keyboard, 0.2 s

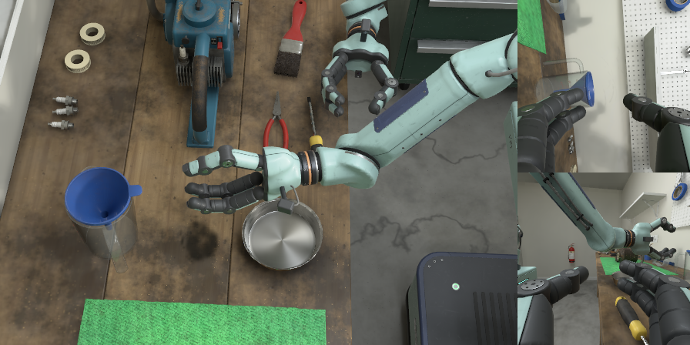R 185 1222 922, -13 -12 -98, -99 3 13, 45, tips 0 -35 177, 15 33 178, -15 33 178. L -108 1153 702, -99 -1 -16, 1 -100 2, 59, tips 0 42 177, 15 -40 178, -15 -40 178. Camera 1999, 0 85 53, 100 0 0

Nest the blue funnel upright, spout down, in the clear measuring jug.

L> d1
